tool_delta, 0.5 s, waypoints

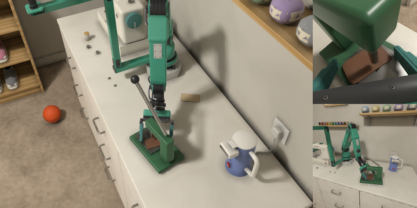R -33 1189 899, -7 56 -83, -100 0 8, 110. Camera 1232, -2 73 68, 100 3 0

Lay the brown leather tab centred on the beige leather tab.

R499500500500500500492
